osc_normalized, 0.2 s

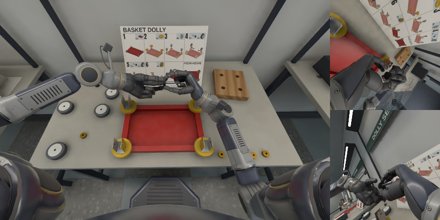R 466 -8 224, 0 100 -1, 82 0 57, 18, tips 15 28 125, 24 61 126, 6 60 125, -10 43 56, -22 42 51. L 464 14 225, 0 -100 1, -39 1 92, 40, tips 15 -19 125, 24 -74 126, 7 -74 125, -10 -40 66, -22 -39 59. Base. Head 0 57. Camera 103 0 599, 54 0 -84, 0 -100 0

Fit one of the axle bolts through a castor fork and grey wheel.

[0.000, 0.000, 0.000, 0.000, 0.000, 0.000, 0.93, 0.000, 0.000, 0.000, 0.000, 0.000, 0.000, 0.000, 0.000, 0.000, 0.000, 0.000, 0.000, 0.000, 0.000, 0.000, -0.001, -0.020, 0.000, 0.000, 0.000, 0.000, 0.16, 0.000, 0.000, 0.000, 0.000, 0.000, 0.000, 0.000, 0.000, 0.000, 0.000, 0.000, 0.000, 0.000, 0.000, 0.000, 0.000, 0.000, 0.000, 0.000, 0.000]
